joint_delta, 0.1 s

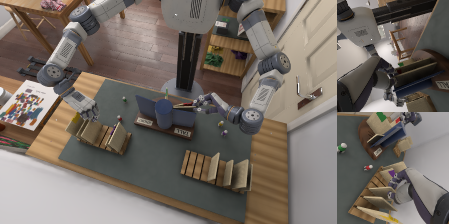R joints 76 41 -71 52 115 -68 -96, 711 -289 1020, 37 4 -93, 0 100 5, 12, tips 15 33 124, 24 60 125, 6 61 125, -10 40 66, -21 39 59. L joints 59 39 -52 69 134 -97 -158, 558 145 1057, 23 -87 -43, 96 27 -5, 0, tips 15 -38 125, 24 -53 126, 6 -53 125, -10 -43 56, -22 -42 51. Torso joints 756. Base. Camera 910 128 1678, -43 -13 -89, -27 96 -1

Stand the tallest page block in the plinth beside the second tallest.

R500501500501500500501494t500502500i500495500m500496500r500499500l500500499 L500500500501500500500501t500502500i500498500m500498500r500500500l501501500 B500500500
